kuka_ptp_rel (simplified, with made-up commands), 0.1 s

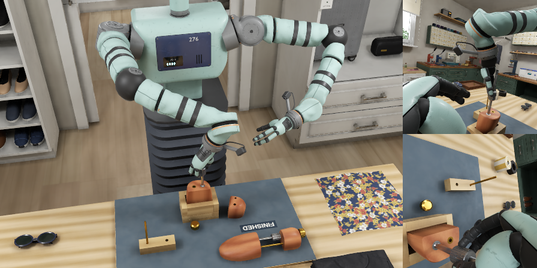R joints 94 14 -94 67 140 -122 167, 426 -1 202, -44 10 -89, 39 -87 -30, 16, tips 12 25 104, 21 53 105, 4 54 104. L joints 23 87 -57 118 1 34 100, 328 202 232, -21 -85 -48, -89 37 -28, 81, tips 13 10 103, 18 -89 104, 3 -89 105. Torso joints 435. Base. Camera 1423 -167 1153, -77 13 -62, 17 98 -1

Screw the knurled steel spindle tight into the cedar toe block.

R: PTP_REL {A1 -0.08, A2 -0.03, A3 -0.01, A4 0.06, A5 -0.10, A6 0.09, A7 0.04}
R: GRIP(1.0)
R: SET_thumb({thumb_x -1.0, thumb_y -11.2, thumb_z 5.1})
R: SET_index({index_x 1.9, index_y 5.8, index_z 2.9})
R: SET_middle({middle_x -0.4, middle_y 5.2, middle_z 2.1})
